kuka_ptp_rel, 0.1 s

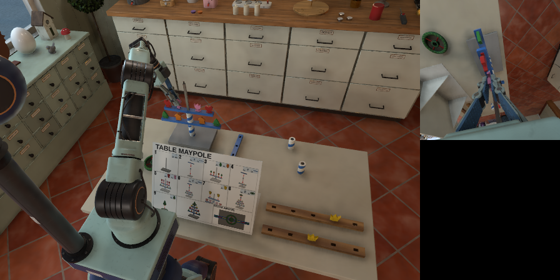R joints -9 58 25 55 -43 84 -55, 645 114 232, 0 -41 -91, 100 0 0, 7. Torso joints 372. Base. Camera -293 -397 1065, 64 25 -72, 29 -95 -8

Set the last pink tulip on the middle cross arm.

PTP_REL {A1 -0.01, A2 0.23, A3 -0.09, A4 0.18, A5 -0.04, A6 -0.37, A7 0.18}
GRIP(0.0)
